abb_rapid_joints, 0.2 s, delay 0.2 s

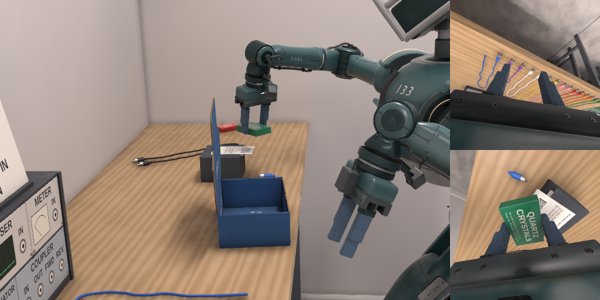R joints 98 73 -86 109 -94 100 -94, 429 -393 139, 11 -14 -98, 78 62 0, 54. L joints 130 113 -102 139 -96 98 -144, 297 421 153, 41 7 -91, -19 98 -1, 51. Torso joints 294. Base. Camera 430 1413 595, 4 -96 -28, -100 -3 -5
T_ROB_R: MoveAbsJ [98.3,73.5,-85.8,108.8,-94.1,100.1,-94.3], vmax, fine, tool0;
T_ROB_R: g_MoveTo 53.5;
T_ROB_L: MoveAbsJ [129.6,113.0,-101.7,139.3,-95.9,97.9,-143.5], vmax, fine, tool0;
T_ROB_L: g_MoveTo 50.9;
Set_torso [294.0];
Set_base [0.0,0.0,0.0];

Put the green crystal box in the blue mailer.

T_ROB_R: MoveAbsJ [100.2,59.6,-87.3,115.5,-90.4,97.2,-95.2], vmax, fine, tool0;
T_ROB_R: g_MoveTo 48.1;
T_ROB_L: MoveAbsJ [129.7,112.9,-101.5,139.2,-95.7,98.1,-143.5], vmax, fine, tool0;
Set_torso [292.6];
Set_base [0.0,-0.1,0.0];
